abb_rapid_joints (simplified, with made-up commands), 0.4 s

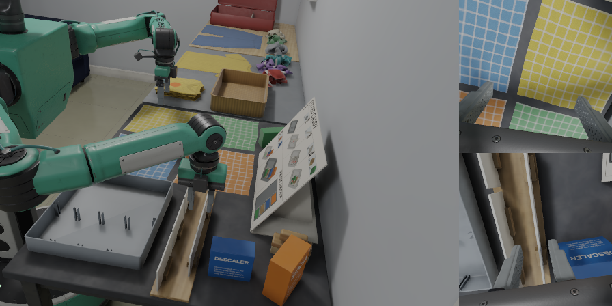R joints 91 51 -85 83 -91 96 -56, 667 -373 928, 0 -1 -100, 100 -5 0, 35. L joints 96 47 -84 122 99 -97 76, 468 178 965, 0 0 -100, 0 100 0, 110. Torso joints 536. Base. Camera 703 -1055 1523, 2 84 -53, 99 4 11
T_ROB_R: MoveAbsJ [90.8,50.8,-84.9,82.5,-90.7,95.7,-55.6], v10, fine, tool0;
T_ROB_R: g_MoveTo 34.7;
T_ROB_L: MoveAbsJ [96.2,47.1,-83.9,122.2,99.2,-96.7,75.9], v10, fine, tool0;
T_ROB_L: g_MoveTo 110.0;
Set_torso [536.3];
Set_base [0.0,0.0,0.0];

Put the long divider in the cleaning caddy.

T_ROB_R: MoveAbsJ [90.8,50.5,-85.0,81.5,-91.2,95.5,-54.4], v20, fine, tool0;
Set_base [-0.1,0.1,0.0];
